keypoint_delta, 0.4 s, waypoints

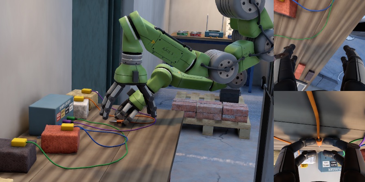R -53 503 1617, -67 75 -2, 3 0 -100, 16, tips 18 -15 131, 18 17 131, -18 16 131, -18 -16 131. L -10 350 1205, -2 100 1, 95 2 32, 126, tips 18 74 147, 18 -74 147, -18 -74 147, -18 74 147. Base. Camera 516, 1 23 97, 100 -4 0

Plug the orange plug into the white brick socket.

R500501500501501492500501508t500501500i500496500m500492500r500508500 L500500500 B500500500
